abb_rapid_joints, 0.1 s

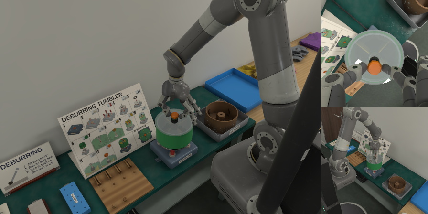R joints -6 19 7 122 -15 45 139, 491 88 1045, 0 0 -100, -72 -70 0, 34, tips 0 -30 176, 30 108 170, 0 27 178, -30 94 176. Torso joints 867. Base. Camera -245 574 1812, 67 -38 -64, -49 -87 -1
MoveAbsJ [-5.6,19.2,6.6,122.4,-15.2,44.9,138.6], vmax, fine, tool0;
g_MoveTo 33.6;
Set_thumb [0.0,-29.7,175.7];
Set_index [30.3,107.9,170.4];
Set_middle [0.0,27.2,178.4];
Set_ring [-30.3,94.3,175.9];
Set_torso [866.7];
Set_base [0.0,0.0,0.0];

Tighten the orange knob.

MoveAbsJ [-0.1,19.6,12.7,122.2,-18.6,45.2,119.7], vmax, fine, tool0;
g_MoveTo 38.2;
Set_thumb [0.0,-32.2,174.7];
Set_index [30.3,108.3,169.9];
Set_middle [0.0,28.7,177.3];
Set_ring [-30.3,94.4,175.8];
